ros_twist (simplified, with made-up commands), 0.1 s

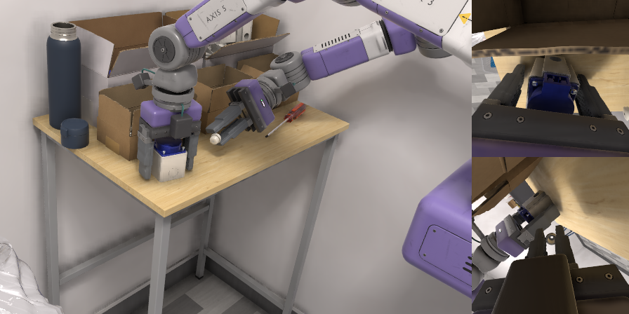R 570 60 56, 1 92 -40, -42 -35 -84, 17. L 586 171 17, 0 0 -100, -24 -97 0, 75. Camera 9 735 493, 53 -70 -48, -74 -66 14

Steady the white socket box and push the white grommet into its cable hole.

right_twist: {linear: {x: 0.000, y: 0.000, z: 0.000}, angular: {x: 0.00, y: 0.00, z: 0.00}}
right_gripper: {position: 0.000}
left_twist: {linear: {x: -0.002, y: -0.009, z: -0.001}, angular: {x: 0.00, y: 0.00, z: -0.03}}
left_gripper: {position: 0.035}
